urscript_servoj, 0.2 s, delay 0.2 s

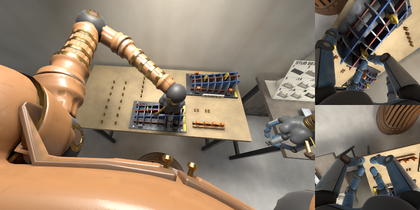R joints 97 86 -103 132 81 -87 -7, 402 -480 237, -9 1 -100, 72 69 -6, 28, tips 0 -24 179, 24 0 179, 0 24 179, -24 0 179. L joints 26 87 -117 135 54 -85 37, 471 52 174, 30 8 -95, -21 98 2, 4, tips 0 11 178, 116 0 177, -1 -12 177, -117 0 176. Torso joints 481. Base. Head 17 62. Camera 98 16 867, 45 14 -88, 29 -96 0
servoj([1.6880, 1.4985, -1.7944, 2.3004, 1.4200, -1.5179, -0.1308]) # right
rq_move(218) # right
set_thumb([0.000, -0.024, 0.179]) # right
set_index([0.024, 0.000, 0.179]) # right
set_middle([0.000, 0.024, 0.179]) # right
set_ring([-0.024, 0.000, 0.179]) # right
servoj([0.4619, 1.5196, -2.0448, 2.3540, 0.9365, -1.4812, 0.6440]) # left
rq_move(249) # left
set_thumb([0.000, 0.011, 0.178]) # left
set_index([0.116, 0.000, 0.177]) # left
set_middle([-0.001, -0.012, 0.177]) # left
set_ring([-0.117, 0.000, 0.176]) # left
set_torso([0.481])
set_base([0.000, 0.000, 0.0000])
set_head([0.2974, 1.0747])

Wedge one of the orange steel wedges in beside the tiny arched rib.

servoj([1.5292, 1.5134, -1.8211, 2.2587, 1.4589, -1.5414, -0.5193]) # right
rq_move(217) # right
set_thumb([0.000, -0.025, 0.178]) # right
servoj([0.6490, 1.6130, -2.0121, 2.4688, 1.0048, -1.4194, 0.5490]) # left
rq_move(239) # left
set_thumb([0.000, 0.015, 0.179]) # left
set_index([0.138, 0.000, 0.164]) # left
set_middle([0.000, -0.016, 0.178]) # left
set_ring([-0.136, 0.000, 0.165]) # left
set_base([0.000, 0.000, -0.0004])
set_head([0.2964, 1.0748])
